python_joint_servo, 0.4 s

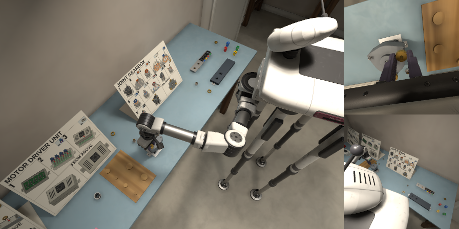R joints -90 104 83 84 77 98 -161, 626 411 988, -1 1 -100, 26 97 1, 22. Torso joints 581. Base. Camera 371 776 1968, 19 -49 -85, -94 -35 -1
arm.servo_j([-1.568, 1.815, 1.451, 1.463, 1.349, 1.719, -2.806])
arm.gripper.move(0.022)
torso.move(0.581)
base.move(0.000, 0.000, 0.000)

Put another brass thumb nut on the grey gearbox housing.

arm.servo_j([-1.571, 1.793, 1.472, 1.481, 1.368, 1.693, -2.812])
arm.gripper.move(0.012)
